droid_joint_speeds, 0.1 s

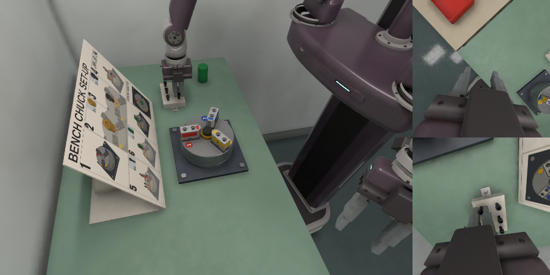R joints 13 49 29 83 0 20 -92, 457 -283 53, 0 0 -100, 98 -21 0, 11. L joints 30 2 31 128 -14 -2 13, 337 347 230, 31 17 -94, 49 -87 0, 48. Torso joints 811. Base. Camera 633 372 624, -26 -58 -77, -93 37 4

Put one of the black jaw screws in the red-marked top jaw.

[0.00, -0.18, -0.02, 0.12, 0.00, 0.07, 0.00, 1.00, 0.00, 0.00, 0.00, 0.00, 0.00, 0.00, 0.00, 0.49, 0.000, 0.000, 0.000, 0.00]
